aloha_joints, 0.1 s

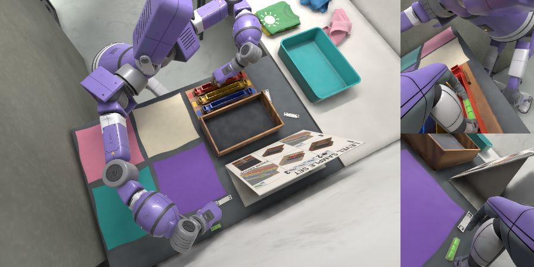R joints 133 44 -82 48 117 -82 -70, 669 -304 53, 9 -3 -100, 30 95 0, 35, tips 14 13 124, 14 81 125, 6 43 74, -10 40 66. L joints -20 109 66 121 138 -81 -71, 357 203 47, -8 4 -100, 47 88 -1, 23, tips 15 -20 124, 15 -72 125, 6 -45 63, -10 -43 56. Torso joints 211. Base. Camera 599 -318 933, -16 27 -95, 80 60 4
[-0.342, 1.910, 1.152, 2.117, 2.414, -1.421, -1.239, 0.24, 0.015, -0.020, 0.124, 0.015, -0.072, 0.125, 0.006, -0.045, 0.063, -0.010, -0.043, 0.056, 2.327, 0.771, -1.425, 0.834, 2.045, -1.437, -1.225, 0.36, 0.014, 0.013, 0.124, 0.014, 0.081, 0.125, 0.006, 0.043, 0.074, -0.010, 0.040, 0.066, 0.211, 0.000, 0.000, 0.000]

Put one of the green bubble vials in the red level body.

[-0.345, 1.909, 1.150, 2.118, 2.411, -1.418, -1.242, 0.08, 0.015, -0.032, 0.122, 0.016, -0.059, 0.123, 0.006, -0.045, 0.062, -0.010, -0.043, 0.056, 2.327, 0.771, -1.425, 0.834, 2.045, -1.437, -1.225, 0.36, 0.015, 0.013, 0.124, 0.014, 0.081, 0.125, 0.006, 0.044, 0.074, -0.010, 0.040, 0.066, 0.211, 0.000, 0.000, 0.000]
